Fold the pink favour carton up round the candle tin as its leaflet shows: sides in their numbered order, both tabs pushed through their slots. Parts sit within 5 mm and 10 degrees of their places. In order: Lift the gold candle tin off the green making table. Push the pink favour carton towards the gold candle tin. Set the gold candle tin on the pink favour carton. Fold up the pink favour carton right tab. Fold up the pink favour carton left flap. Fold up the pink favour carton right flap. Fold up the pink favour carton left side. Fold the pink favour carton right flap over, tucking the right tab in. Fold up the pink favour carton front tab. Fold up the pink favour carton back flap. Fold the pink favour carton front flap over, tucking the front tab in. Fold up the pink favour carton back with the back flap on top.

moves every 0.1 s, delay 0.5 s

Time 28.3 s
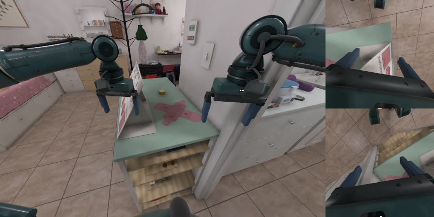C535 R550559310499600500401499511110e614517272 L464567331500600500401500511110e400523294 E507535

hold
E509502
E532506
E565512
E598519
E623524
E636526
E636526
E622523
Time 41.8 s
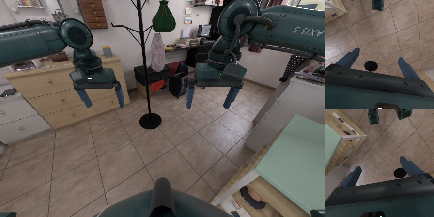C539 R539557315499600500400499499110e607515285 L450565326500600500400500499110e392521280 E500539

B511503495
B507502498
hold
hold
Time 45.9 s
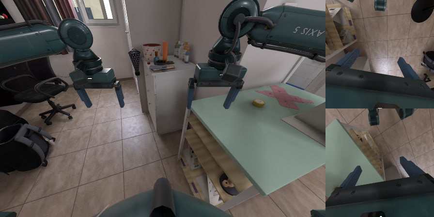C539 R539557315499600500400499499110e607516286 L451565326500600500400500499110e392521281 E500539

B542521432
B540520435
B538519439
B535517443
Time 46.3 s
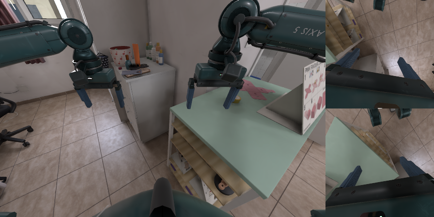C539 R539557315499600500400499499110e607516286 L451565326500600500400500499110e392521275 E500539

B533516446
B530515451
B527515456
B524513461
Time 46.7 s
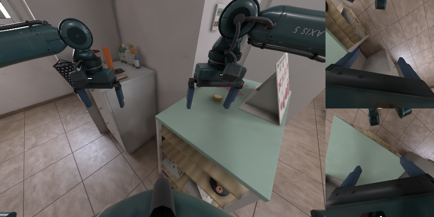C539 R539557315499600500400499499110e607516286 L451565326500600500400500499110e392521281 E500539

B521511465
B518510470
B515508475
B512506480
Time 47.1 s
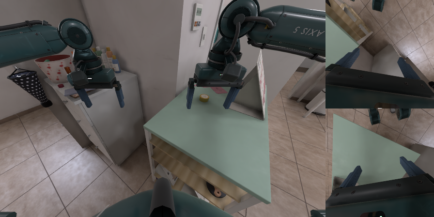C539 R539557315499600500400499499110e607516286 L451565326500600500400500499110e392521277 E500539

B508505486
B505503492
hold
hold
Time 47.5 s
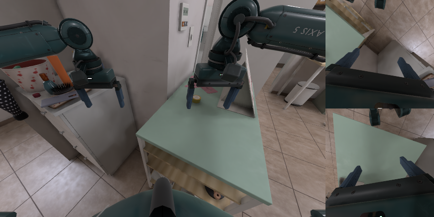C539 R539557315499600500400499499110e607516286 L450565326500600500400500499110e392521281 E500539

hold
hold
hold
hold
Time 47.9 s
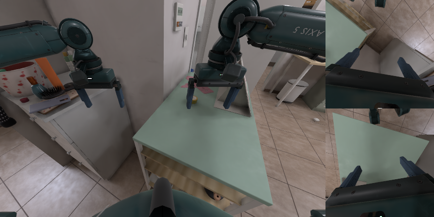C539 R539557315499600500400499499110e607516286 L451565326500600500400500499110e392521280 E500539

R500500511500521500500 L507503503500520500500
R500501523500542500500 L515506507500540500500
R499503529503548501500e491493503 L519508509500546500500
R500503530505548501500e491492502 L519508510500547500500e515502515
R500503533506548502500e491494504 L521508510500548500500
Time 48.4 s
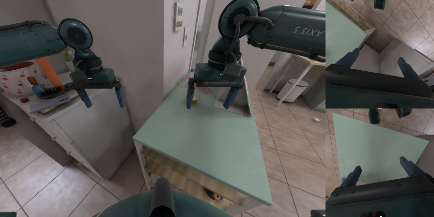C539 R539557315499600500400499499110e607516286 L451565326500600500400500499110e392521281 E500539

R501506537507548503476e489496506 L523510511500547500480
R502509539507548504500e488498507 L525511512500546500500
R502510541507548505500 L527511513501546500500
R503512543506548506500 L529511514502547499500
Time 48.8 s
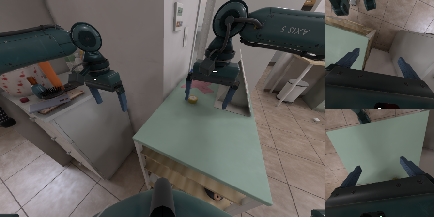C539 R539557324499600502412498547110e604514287 L456567328500600500411500545110e396523285 E500539

R504514544506547507500 L529512515504547499500
R505517544507547509500 L530512516505547499500e521507512
R506518544508548510500 L531512516505547499500e522505511
R507518542507547510500 L530512515506546500500e523507511
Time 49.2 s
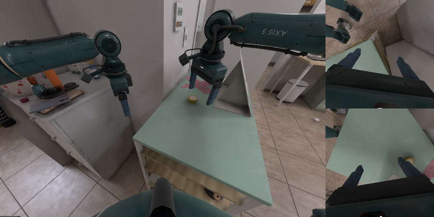C539 R540560340500599511468489594096e600512289 L466572333500600499464501593099e404525292 E500539

R507519538507546511500 L528512514507546501500e521507509
R507521534506546513500 L526510513507547502500
R507521529505545513500 L524509512507547503500
R506522524503537511500 L522509512507546503500
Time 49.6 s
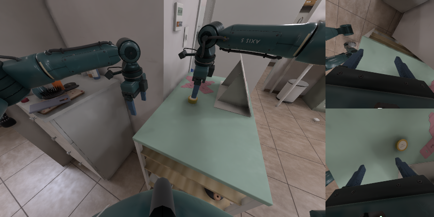C539 R541566359500598520541482589086e593515294 L479577340502600504535496594090e415529299 E500539

R506522521502526508500 L520508511507546504500e515504504
R506521518501513504500 L519507510508547505500e513502503
R506519515 L516506509508543505500e510502502
R503511509500500500500 L509504505505526503500
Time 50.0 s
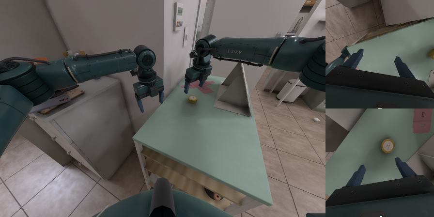C539 R545574377501596529592488537086e587520299 L492582347505599510588491547090e424532303 E500539

hold
L501499500
hold
R502502501
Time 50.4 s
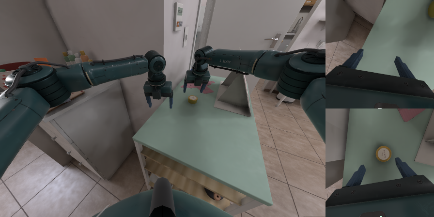C539 R547582386501595531600500497086e581527303 L500585351508599515599495485090e432535306 E500539

R506513504
R510524507
R508527506
R504524504
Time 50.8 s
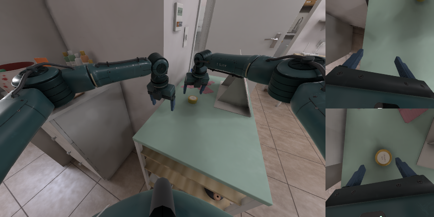C539 R548586389501595531600500497086e579529304 L503587353509598518589500454090e433535306 E500539

R501521504
R499518504
R498511502
hold
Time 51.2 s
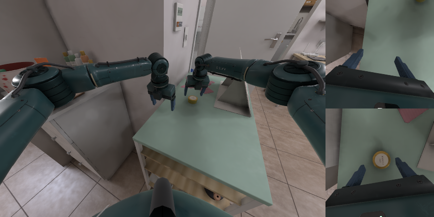C539 R551592391501595531600500497086e579533305 L504587353509598518589500455090e433535306 E500539

R501500500
hold
hold
hold
